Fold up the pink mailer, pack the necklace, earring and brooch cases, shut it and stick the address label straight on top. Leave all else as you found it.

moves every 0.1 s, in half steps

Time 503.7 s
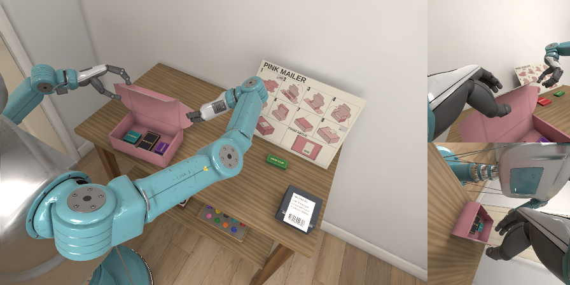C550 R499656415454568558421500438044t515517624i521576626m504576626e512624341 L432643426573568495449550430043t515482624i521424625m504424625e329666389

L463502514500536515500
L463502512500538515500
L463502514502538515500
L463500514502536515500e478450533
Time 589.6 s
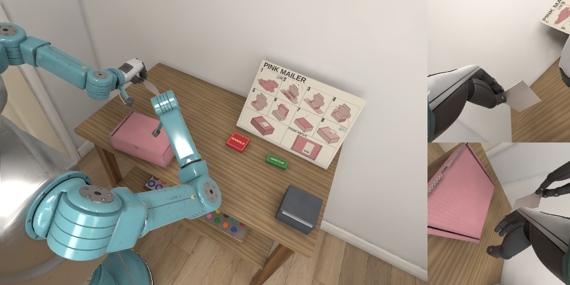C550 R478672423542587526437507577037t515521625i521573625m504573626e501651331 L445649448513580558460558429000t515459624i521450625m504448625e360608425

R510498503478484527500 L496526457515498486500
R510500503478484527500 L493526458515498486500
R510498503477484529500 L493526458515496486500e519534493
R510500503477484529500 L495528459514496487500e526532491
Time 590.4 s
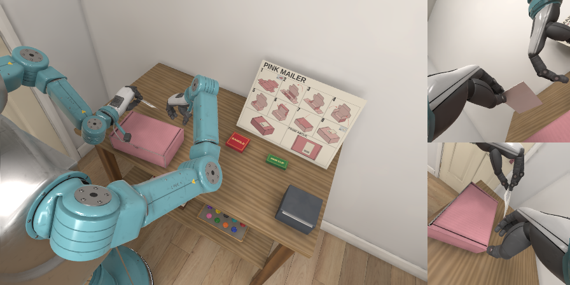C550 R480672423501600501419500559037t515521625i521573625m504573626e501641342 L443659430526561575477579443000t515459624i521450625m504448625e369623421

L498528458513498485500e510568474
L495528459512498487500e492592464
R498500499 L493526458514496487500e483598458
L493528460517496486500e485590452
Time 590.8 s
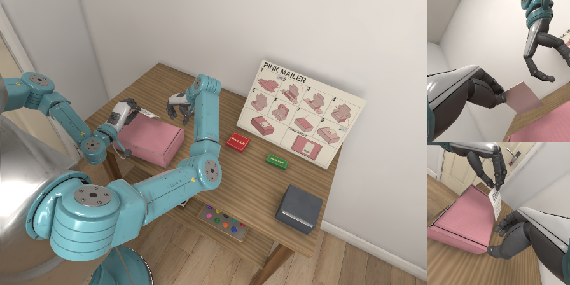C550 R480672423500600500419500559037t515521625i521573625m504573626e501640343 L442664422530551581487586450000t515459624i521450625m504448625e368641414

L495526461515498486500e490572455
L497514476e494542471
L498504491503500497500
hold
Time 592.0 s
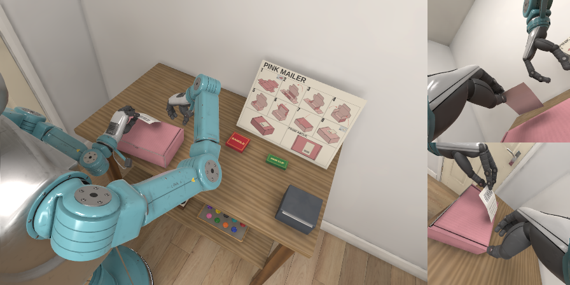C550 R480672423500600500419500559037t515521625i521573625m504573626e501641343 L442667418531546583491589455000t515459624i521450625m504448625e359663398

Le473540448
hold
hold
hold
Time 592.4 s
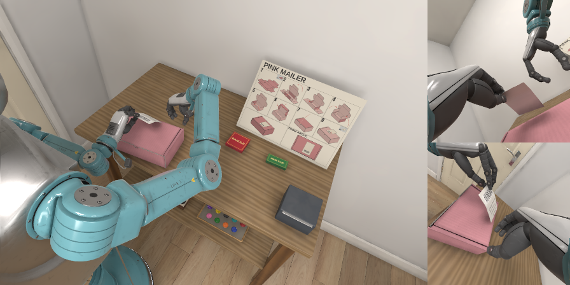C550 R480672423500600500419500559037t515521625i521573625m504573626e501641343 L442667418532545583491589455000t515459624i521450625m504448625e355668391

hold
L501514498498496493500
L501528496496494486500
L502530494495494488500
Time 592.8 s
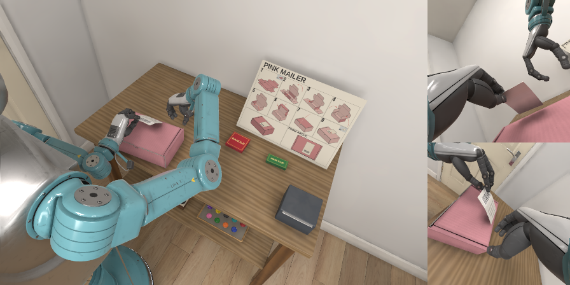C550 R480672423500600500419500559037t515521625i521573625m504573626e501641343 L442670417532545583498588453000t515459624i521450625m504448625e356669389

L500526492495498496500
L497522489493500504500
R494500500500496500500 L494524486491502508500
R462506501500486500500 L494524486491504510500
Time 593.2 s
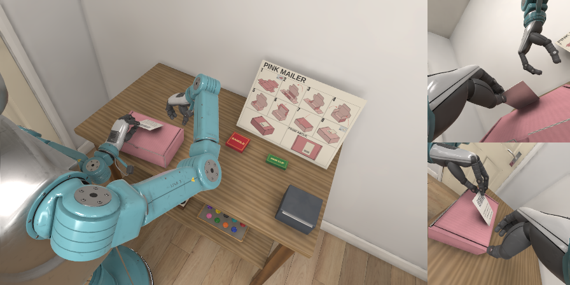C550 R479673423500600500418500557037t515521625i521573625m504573626e501640343 L442676415531550581495586449000t515459624i521450625m504448625e356670386

R429514502500474500500 L496526486490506512500
R414518502500470500500 L495528490488504511500
R416520502500472500500 L496528493489504509500
R429526502500480500500 L499528496487502509500
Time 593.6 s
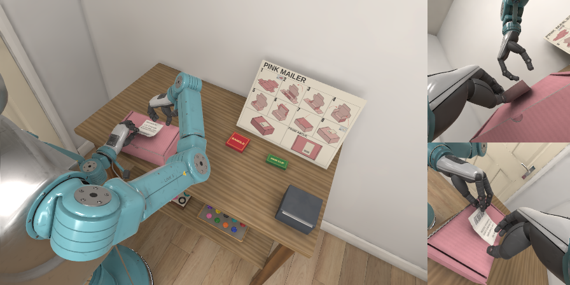C550 R462677423500600500408500540037t515521625i521573625m504573626e493642348 L441682412529559576487581442000t515459624i521450625m504448625e354671385

R443532502500488500500 L501526498490502507500
R454534501 L500516500
R462536501 L500506500498500501500
R475532501
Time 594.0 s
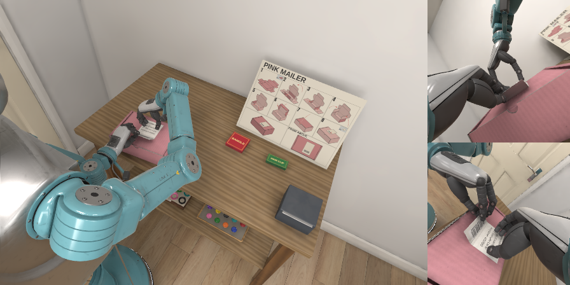C550 R453684424500600500407500536037t515521625i521573625m504573626e488645349 L441685412528562573485578439000t515459624i521450625m504448625e353672385

R487524500
R494518500
R498516499
Lt504475488i498516492m501509494
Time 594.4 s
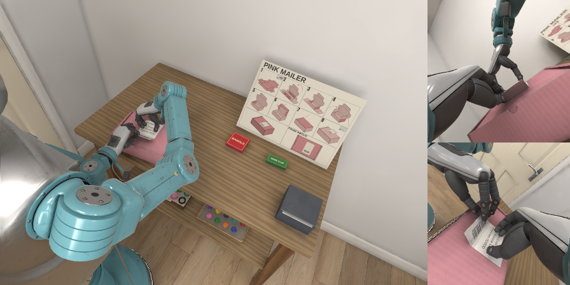C550 R451687424500600500407500537037t515520625i521573625m504572625e486646349 L441685412528562573485578439000t515459624i521450625m504448625e353672384

R502510499
hold
Rm500502500
hold
R502512499 Li496517491m500509495
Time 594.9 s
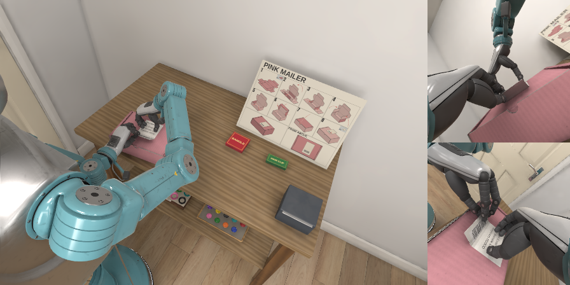C550 R451687424500600500407500537038t515520624i521573625m504573625e486646349 L440685412528562573485578439000t515459624i523450625m505448625e353672384

Rt500501500
hold
R502514499m500502501 L500498500500502500500t503481492i498513494m500507497
L501494502499504504500t501493498i499504498m500502499
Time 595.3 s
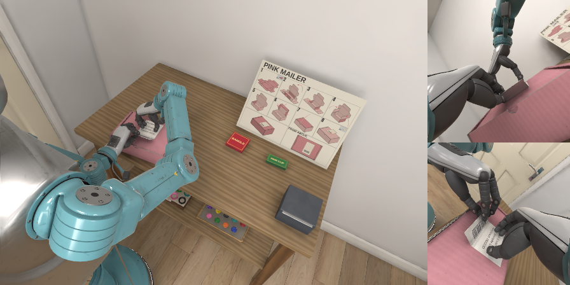C550 R451687424500600500407500537038t515520624i521573625m504573625e486646349 L441685412528562573485578439000t515459624i523450625m504448625e353672385

L503490505496506507500t500501500i500499500m500499500
L504488507495506509500t500501500i498498500
L504488507498506508500t501501500i500498500m500498500
L504486507503506505500t501501499i500497500m500497500
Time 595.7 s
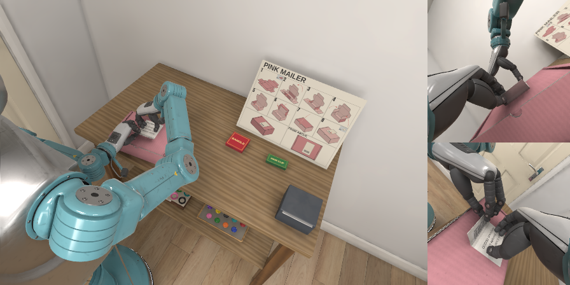C550 R451687424500600500407500536038t515520624i521573625m504573625e486646349 L441683414528566570478575438000t515463625i523449625m504447625e352670387

Ri500500501 L504482507508504500500t501504499i500492500m500494500
L503480505509502498500t501507499i499489501m500492500
Rm500502502 L501476502507502496500t500505498m500493500
L498472499505506497500
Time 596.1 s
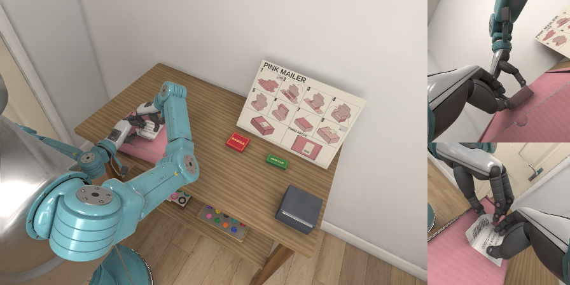C550 R451687424500600500407500536038t515520624i521572626m504573625e486646349 L442680415529562573477579443022t516475625i522439626m504439625e352669389

L495470494501510498500i499498500e489488518
L496468491498510499500t500492498
L497466489498510501500t500488498
Rt497500500 L497464489496510501500t500485497
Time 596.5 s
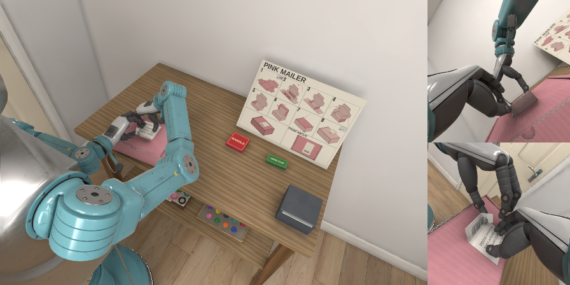C550 R451686424499600501407499536037t518522624i522573626m505573626e486646349 L442675414534562571473579445030t514482625i521437626m504437625e349667392

R506520500t496500500i499500499m499501500 L497464489496510499500t501482497
Rt495499500 L496470491t501480496
Rt494499500 Lt502478496
Rm500499499 L499484496498502499500t502477495
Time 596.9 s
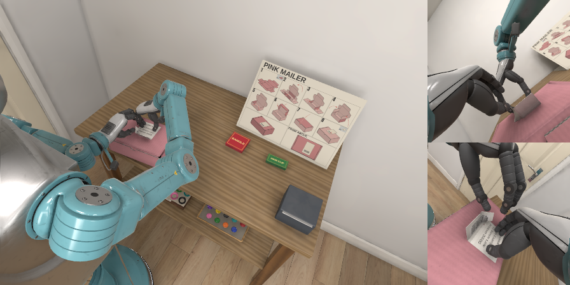C550 R451686424500600500407500536037t515521624i521573625m504574625e486646349 L441671413537562569471579446018t515470623i521437626m504437625e348666393

Rt498499500 Lt501496500
Lt500506502
hold
Rm501499500
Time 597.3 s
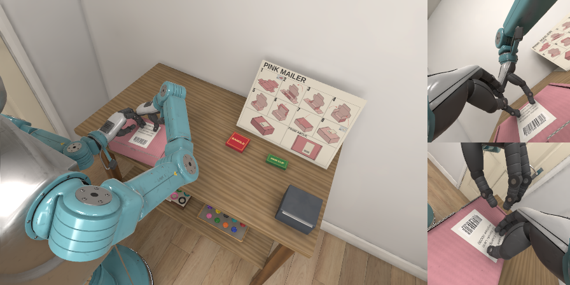C550 R451687424500600501407500536038t515521624i521573625m504574625e486646349 L441670413537563568470578445015t516467623i521437626m504437625e347666394

L501502502t500503501
Rt500502500i500499500 L501504504
Rt501506499i500497500m500498500
Rt501509499i500495500m500497500
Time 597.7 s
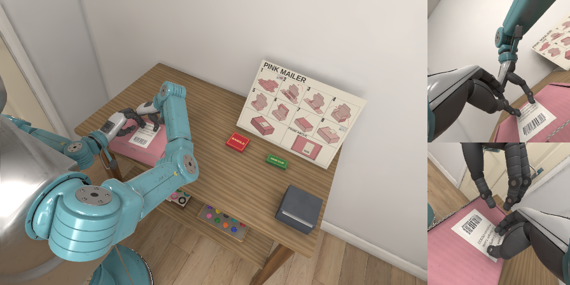C550 R451687424500600501407500537036t515522624i521572625m505574625e486646349 L441671413537563568470578445018t515470624i521437626m504437625e347666394

hold
Rt500506499
Rt499500500i500499500 L484504506498496499500
Rt500497501m500500501 L450512513495490503500e464496502
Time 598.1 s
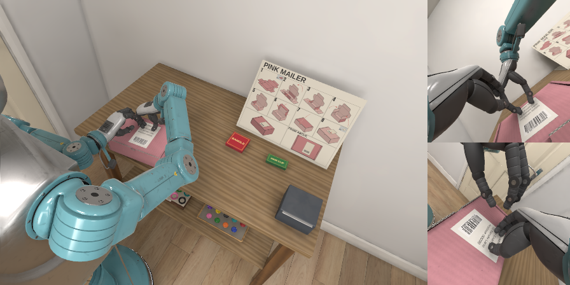C550 R451687424499600501407499536028t516528623i521570625m504571625e486646349 L438671414536564568471577443018t515470624i521437626m504437625e346666393

Rt500496501i500501500m500501500 L430524519493486504500e448494501
Rt500495501 L431536521491486504500e447496497
L446546520493488504500e459498492
Ri500502500 L464550515495490503500e474502490
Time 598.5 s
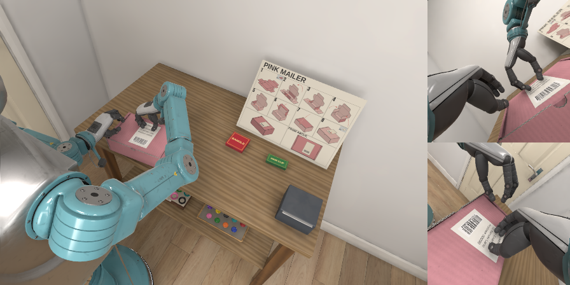C550 R451687424499600501407499536028t516528623i521570625m504572624e486646349 L425679418528568568474573437018t515470624i521437626m504437625e336665393

R506514502t499494501 L481546509495492503500
R506514508 L493536504498496501500
R507512512498498499500t499494501 L499524502
R508512517
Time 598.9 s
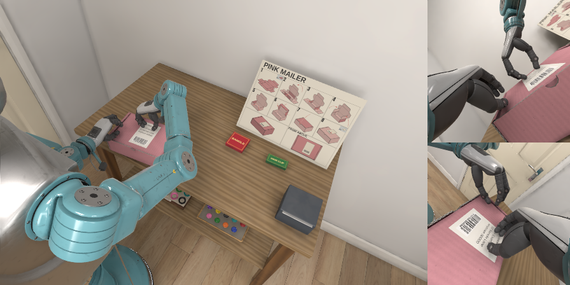C550 R451687425499600500407499536030t518526623i521571625m505571624e485645350 L423685418526569568476572435014t516466623i521437626m504437625e334666391

R505512506
R497512482501500498500t497496501 Lt499505501
R490514464
R486514454m500501501 Lt499507502
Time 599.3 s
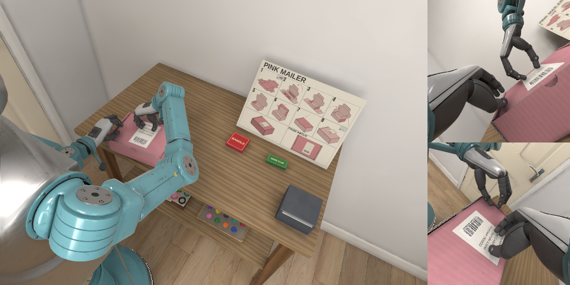C550 R450687422500600501407500535033t513524624i521572625m504572625e486647349 L423686418526569567476572435014t515465623i521437626m504437625e334666391

R487514452
R486512454 Lt499508502
R486512454 Lt499509502
R484512454 Lt499510502
